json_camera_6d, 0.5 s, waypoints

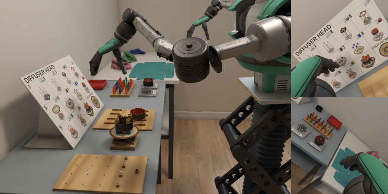R 329 -366 1556, 2 94 33, -100 0 9, 96, tips 15 -12 123, 21 106 124, 4 106 125, -13 107 122, -28 104 102. L -141 -100 977, 3 94 33, 100 0 -9, 96, tips 15 12 123, 21 -106 124, 4 -106 125, -13 -107 122, -28 -104 102. Base. Camera 1296, -2 -94 -34
{"right": {"position": [0.329, -0.366, 1.556], "rotation": [-0.083, 0.336, -0.938, -0.996, -0.005, 0.086], "gripper": 0.096, "thumb": [0.015, -0.012, 0.123], "index": [0.021, 0.106, 0.124], "middle": [0.004, 0.106, 0.125], "ring": [-0.013, 0.107, 0.122], "little": [-0.028, 0.104, 0.102]}, "left": {"position": [-0.141, -0.100, 0.977], "rotation": [0.083, -0.335, 0.939, 0.996, 0.004, -0.086], "gripper": 0.096, "thumb": [0.015, 0.012, 0.123], "index": [0.021, -0.106, 0.124], "middle": [0.004, -0.106, 0.125], "ring": [-0.013, -0.107, 0.122], "little": [-0.028, -0.104, 0.102]}, "base": [0.000, 0.000, 0.000]}

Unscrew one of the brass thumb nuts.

{"right": {"position": [0.330, -0.367, 1.552], "rotation": [-0.083, 0.340, -0.937, -0.996, -0.005, 0.086], "gripper": 0.096, "thumb": [0.015, -0.012, 0.123], "index": [0.021, 0.106, 0.124], "middle": [0.004, 0.106, 0.125], "ring": [-0.013, 0.107, 0.122], "little": [-0.028, 0.104, 0.102]}, "left": {"position": [-0.140, -0.099, 0.973], "rotation": [0.083, -0.340, 0.937, 0.996, 0.005, -0.086], "gripper": 0.096, "thumb": [0.015, 0.012, 0.123], "index": [0.021, -0.106, 0.124], "middle": [0.004, -0.106, 0.125], "ring": [-0.013, -0.107, 0.122], "little": [-0.028, -0.104, 0.102]}, "base": [0.000, 0.000, 0.000]}
